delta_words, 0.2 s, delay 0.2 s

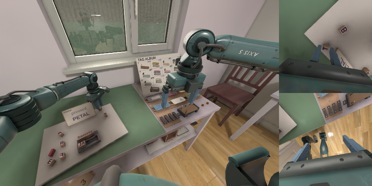R 151 246 275, 0 100 0, 97 0 23, 110. L -273 443 460, -1 100 0, -29 0 -96, 29. Base. Camera 498, 0 59 81, 100 0 0

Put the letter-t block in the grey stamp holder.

R right 0 L down 16 tipaway 0
